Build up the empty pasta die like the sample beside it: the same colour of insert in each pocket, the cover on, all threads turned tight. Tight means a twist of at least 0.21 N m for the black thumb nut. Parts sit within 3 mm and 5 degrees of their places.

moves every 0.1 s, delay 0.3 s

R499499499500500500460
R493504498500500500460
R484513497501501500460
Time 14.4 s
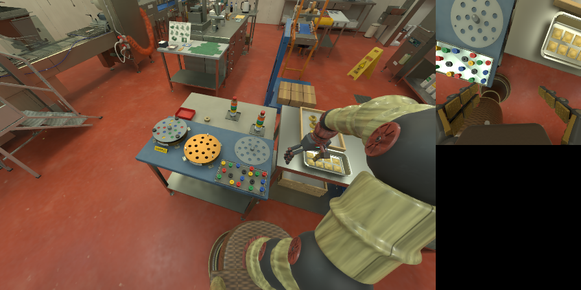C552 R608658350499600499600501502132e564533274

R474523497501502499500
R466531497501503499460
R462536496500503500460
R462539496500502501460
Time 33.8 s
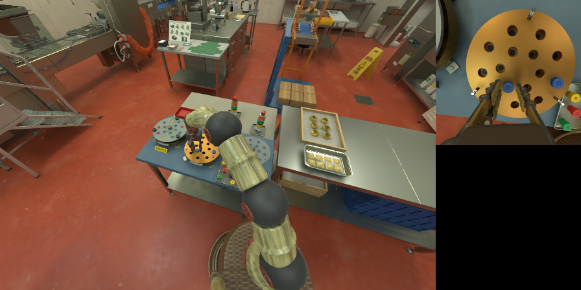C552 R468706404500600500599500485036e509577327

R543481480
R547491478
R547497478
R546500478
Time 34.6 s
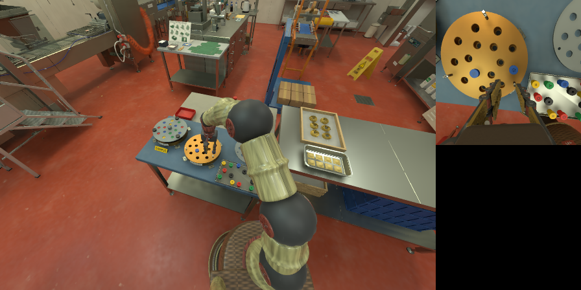C552 R494694392499600500599501485036e524558315

R523522489
R511518495
R503510498
R501502498
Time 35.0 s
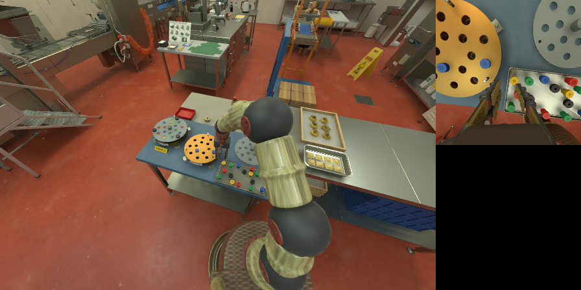C552 R511700383499600500599501485036e532556313

hold
hold
R502506500
R502513501
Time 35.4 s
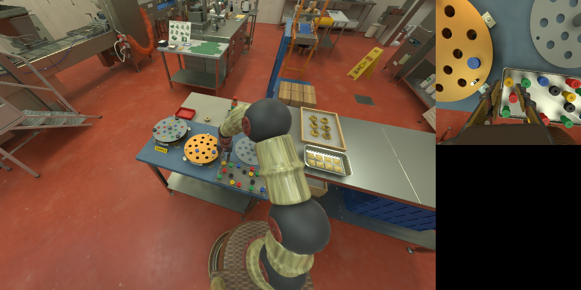C552 R514705382500600500599500485036e533558314

R502515501
R501513500
R501511499
R501509498
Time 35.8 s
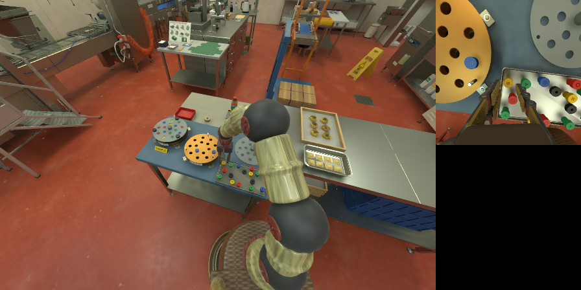C552 R515708382500600500599500485036e532560317

R501504499
R501500499
hold
R501498499500500500481
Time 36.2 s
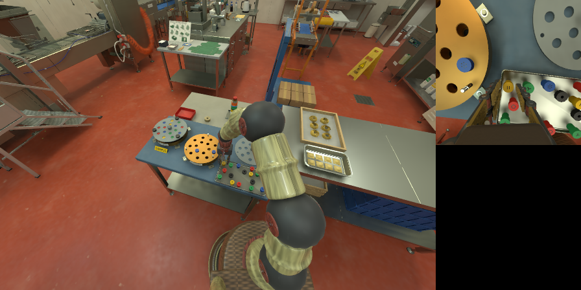C552 R515714382500600500599500485036e531563319

R501499499
hold
hold
hold
hold
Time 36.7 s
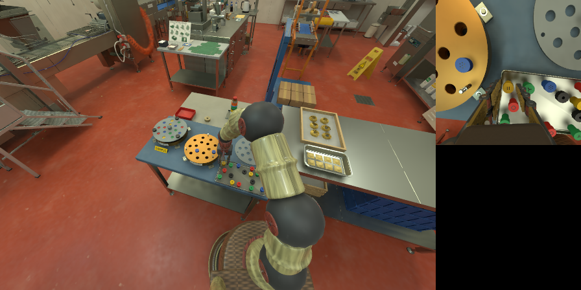C552 R515715383500600500599500485035e531563319

hold
hold
hold
hold
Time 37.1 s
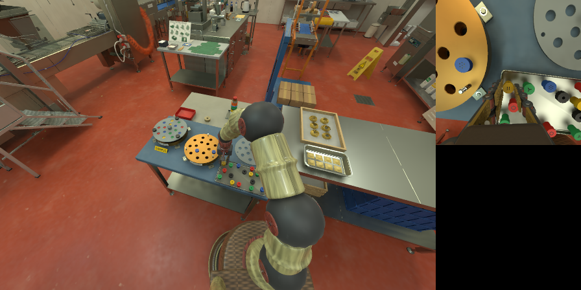C552 R515715383500600500599500485026e531563320

R501486499
R499473501
R493463510
R486461519
R478467530
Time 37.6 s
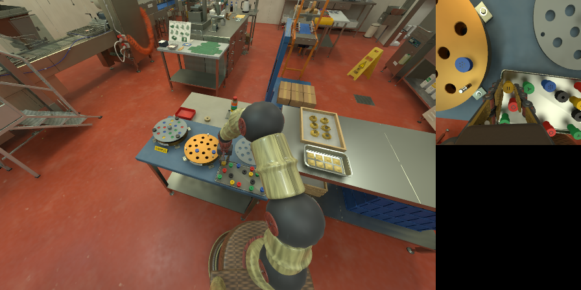C552 R515713382500600500599500485026e532562318

R473478536
R471486540
R470490541
R470494540
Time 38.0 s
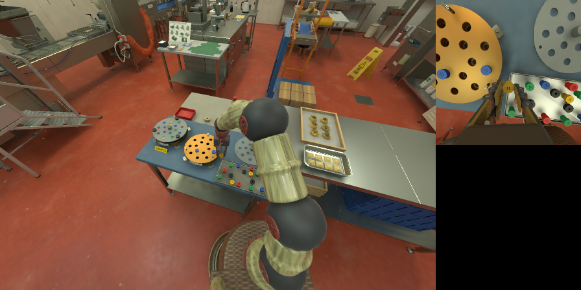C552 R508698391500600500599500485026e530558317

R470496539
R470498540
R471499540
R471501539
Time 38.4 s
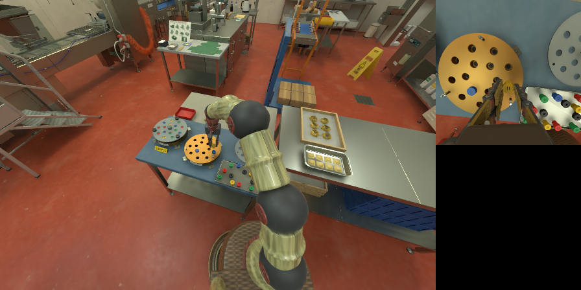C552 R496694408501600499599499485026e524567325

R473501536
R480502527
R487503517
R495501507
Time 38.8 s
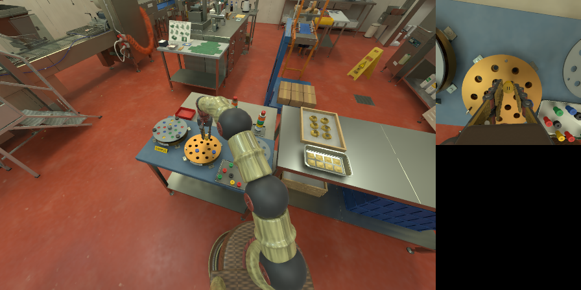C552 R483694426501600499599499485026e517583336

R500498501
hold
hold
R501503499
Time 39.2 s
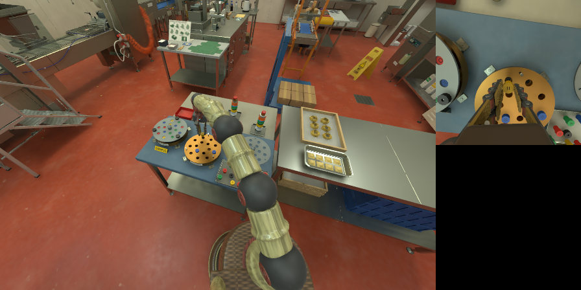C552 R476696435500600499599499485026e513594341

R502507500
R502508500
R502507499
R502509499
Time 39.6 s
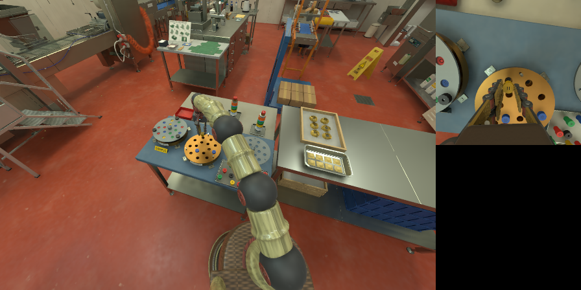C552 R476696436500600500599500485026e513594342

R502512498
R502513498
R501511498501500500510
R501506499
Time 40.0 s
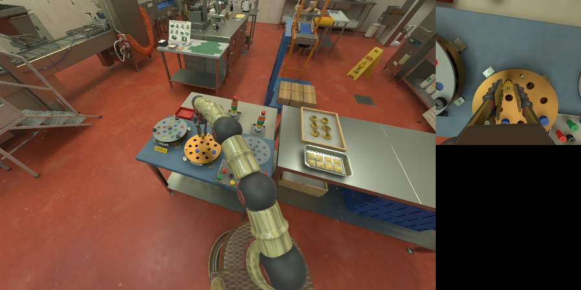C552 R476701436500600500599500485026e513597343

R501501499
hold
hold
hold
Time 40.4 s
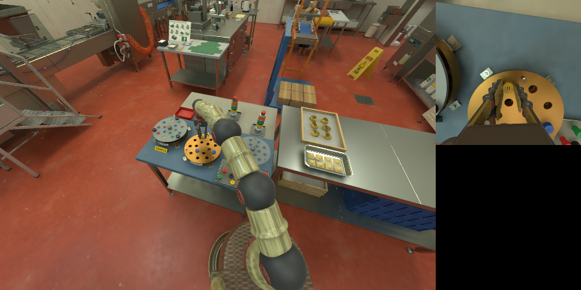C552 R476706436500600500599500485027e513599343

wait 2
R501486498
R503475496
R514473487
R526480476
